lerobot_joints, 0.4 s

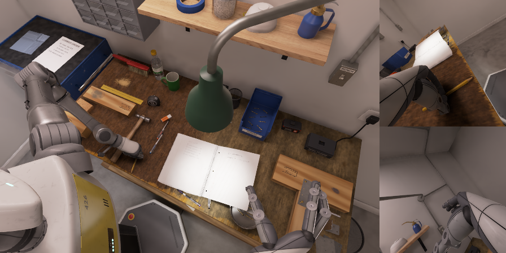R joints 41 45 -1 138 -141 64 -77, 542 -83 616, 42 90 -14, 87 -36 33, 104, tips 9 -10 133, 25 112 135, 7 113 135, -11 113 131. L joints -39 77 -40 115 -79 -13 118, 167 361 4, 2 -1 -100, -87 50 -2, 0, tips 18 -43 122, 20 -60 123, 7 -47 73, -11 -44 65. Torso joints 924. Camera 359 -116 1055, 11 47 -88, 95 -32 -5
{"right_j1.pos": 41.5, "right_j2.pos": 44.8, "right_j3.pos": -1.2, "right_j4.pos": 137.7, "right_j5.pos": -140.9, "right_j6.pos": 63.7, "right_j7.pos": -77.0, "right_grip.pos": 100, "right_thumb_x.pos": 8.8, "right_thumb_y.pos": -9.9, "right_thumb_z.pos": 133.1, "right_index_x.pos": 24.9, "right_index_y.pos": 112.2, "right_index_z.pos": 134.9, "right_middle_x.pos": 6.5, "right_middle_y.pos": 112.7, "right_middle_z.pos": 135.3, "right_ring_x.pos": -11.4, "right_ring_y.pos": 113.1, "right_ring_z.pos": 131.4, "left_j1.pos": -39.3, "left_j2.pos": 76.8, "left_j3.pos": -39.8, "left_j4.pos": 114.7, "left_j5.pos": -78.9, "left_j6.pos": -12.6, "left_j7.pos": 118.4, "left_grip.pos": 0, "left_thumb_x.pos": 18.4, "left_thumb_y.pos": -43.0, "left_thumb_z.pos": 122.3, "left_index_x.pos": 19.5, "left_index_y.pos": -59.5, "left_index_z.pos": 123.3, "left_middle_x.pos": 7.1, "left_middle_y.pos": -46.9, "left_middle_z.pos": 73.0, "left_ring_x.pos": -10.6, "left_ring_y.pos": -43.5, "left_ring_z.pos": 64.8, "t1.pos": 923.8}

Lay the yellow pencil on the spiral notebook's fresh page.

{"right_j1.pos": 41.5, "right_j2.pos": 44.8, "right_j3.pos": -1.1, "right_j4.pos": 137.7, "right_j5.pos": -140.9, "right_j6.pos": 63.7, "right_j7.pos": -77.0, "right_grip.pos": 100, "right_thumb_x.pos": 8.8, "right_thumb_y.pos": -9.9, "right_thumb_z.pos": 133.1, "right_index_x.pos": 24.9, "right_index_y.pos": 112.2, "right_index_z.pos": 134.9, "right_middle_x.pos": 6.5, "right_middle_y.pos": 112.7, "right_middle_z.pos": 135.4, "right_ring_x.pos": -11.4, "right_ring_y.pos": 113.0, "right_ring_z.pos": 131.4, "left_j1.pos": -40.4, "left_j2.pos": 79.1, "left_j3.pos": -39.6, "left_j4.pos": 117.3, "left_j5.pos": -76.7, "left_j6.pos": -14.0, "left_j7.pos": 117.1, "left_grip.pos": 0, "left_thumb_x.pos": 18.4, "left_thumb_y.pos": -51.1, "left_thumb_z.pos": 119.4, "left_index_x.pos": 20.4, "left_index_y.pos": -52.9, "left_index_z.pos": 120.2, "left_middle_x.pos": 7.1, "left_middle_y.pos": -47.9, "left_middle_z.pos": 69.1, "left_ring_x.pos": -10.7, "left_ring_y.pos": -45.4, "left_ring_z.pos": 60.8, "t1.pos": 923.8}
